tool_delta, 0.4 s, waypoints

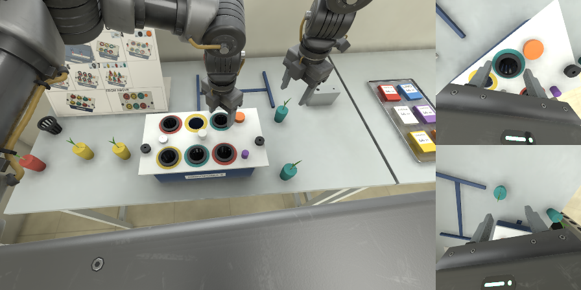R 224 423 414, 0 100 0, 55 0 -84, 66. L 10 474 369, 0 100 0, 71 0 -70, 66. Base. Camera 1444, 0 87 49, 100 0 0

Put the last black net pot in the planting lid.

R499501499500500501500 L444443470500499500509 B500500500
